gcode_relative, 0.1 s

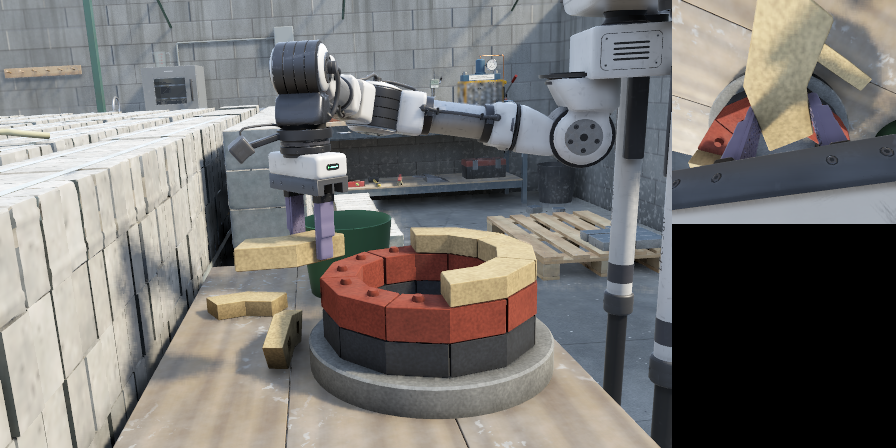R 639 394 190, 0 1 -100, 74 -68 0, 50. Base. Camera 455 1151 389, 19 -96 -22, -98 -18 -5

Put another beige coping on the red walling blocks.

G91 G1 X-26.5 Y8.1 Z0.5 A0.0 B0.2 C-9.5 S36.9
